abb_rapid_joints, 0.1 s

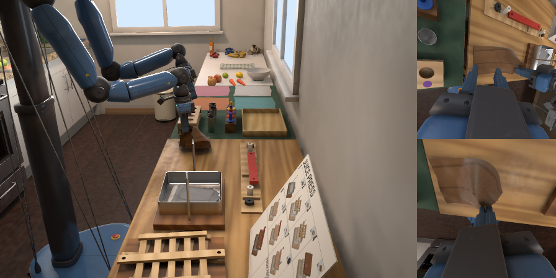R joints -24 16 82 1 -95 9, 505 -18 134, 3 4 -100, 26 -96 -3, 4. L joints 12 6 103 30 -94 -8, 528 199 211, 31 -45 -84, -11 -89 43, 38. Torso joints 842. Base. Camera 652 -1465 709, -3 92 -40, 100 2 -3
T_ROB_R: MoveAbsJ [-24.3,16.4,81.8,1.5,-95.4,9.4], vmax, fine, tool0;
T_ROB_R: g_MoveTo 3.9;
T_ROB_L: MoveAbsJ [12.4,5.9,103.2,30.3,-94.3,-8.2], vmax, fine, tool0;
T_ROB_L: g_MoveTo 38.0;
Set_torso [842.2];
Set_base [0.0,0.0,0.0];

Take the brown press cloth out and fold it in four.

T_ROB_R: MoveAbsJ [-24.8,16.8,84.5,0.8,-98.2,4.8], vmax, fine, tool0;
T_ROB_R: g_MoveTo 6.1;
T_ROB_L: MoveAbsJ [13.1,7.4,102.8,31.5,-96.7,-16.0], vmax, fine, tool0;
T_ROB_L: g_MoveTo 42.0;
Set_base [0.0,-0.1,0.0];
